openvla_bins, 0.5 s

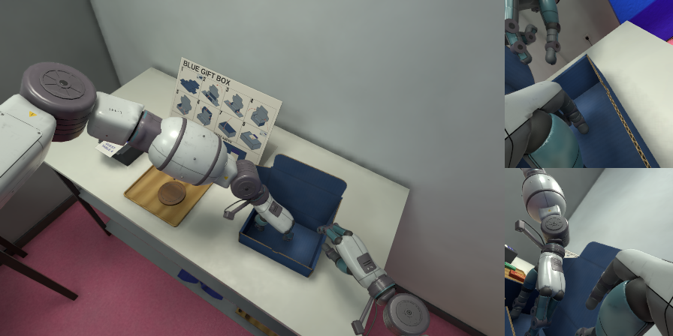R 201 199 799, -36 -10 93, -27 -94 -21, 16, tips 21 32 153, 23 83 154, 9 55 93. L 69 206 926, -3 53 85, -91 -36 20, 40, tips 24 -17 153, 22 -100 155, 8 -54 93. Camera 883, 7 -60 -80

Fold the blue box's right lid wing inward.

129 127 127 128 128 128 35 128 128 128 128 128 128 128 128 128 128 128 128 128 128 128 134 127 131 128 128 125 127 128 128 128
